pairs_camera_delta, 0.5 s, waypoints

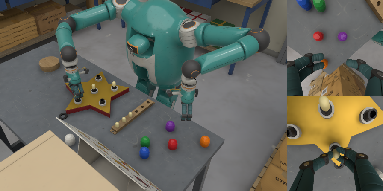R -336 -1 1317, 0 79 61, 65 47 -60, 5, tips 0 -12 144, 12 11 146, -12 9 145. L 176 75 1137, -1 74 67, 2 -67 74, 48, tips 0 33 129, 12 -32 131, -12 -32 131. Base. Camera 948, 1 -75 -66

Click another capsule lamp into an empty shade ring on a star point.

R: position x=+1 y=+6 z=+7 rotation rx=+0.9 ry=+0.0 rz=+0.0 grip=-5 thumb thumb_x=+0 thumb_y=+21 thumb_z=-11 index index_x=+0 index_y=-19 index_z=-9 middle middle_x=+0 middle_y=-18 middle_z=-9 | L: position x=-1 y=+1 z=+0 rotation rx=+0.1 ry=+0.0 rz=+0.0 thumb thumb_x=+0 thumb_y=+0 thumb_z=+0 index index_x=+0 index_y=+0 index_z=+0 | base forward=+0 left=+0 turn_left=+0.0
